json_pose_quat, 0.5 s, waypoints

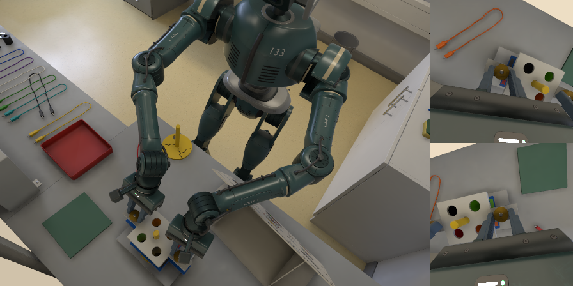R 661 -28 132, 38 -3 -93, -8 -100 0, 31. L 678 142 131, 37 1 -93, 7 -100 2, 31. Base. Camera 816 209 941, -52 -20 -83, -54 83 14
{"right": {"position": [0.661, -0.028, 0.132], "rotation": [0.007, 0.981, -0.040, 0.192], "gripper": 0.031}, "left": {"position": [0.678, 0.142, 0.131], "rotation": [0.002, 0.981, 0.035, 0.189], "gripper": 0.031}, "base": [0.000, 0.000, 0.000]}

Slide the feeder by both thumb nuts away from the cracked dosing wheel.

{"right": {"position": [0.661, -0.030, 0.130], "rotation": [0.025, 0.974, -0.121, 0.191], "gripper": 0.046}, "left": {"position": [0.678, 0.144, 0.130], "rotation": [0.019, 0.980, -0.047, 0.194], "gripper": 0.046}}
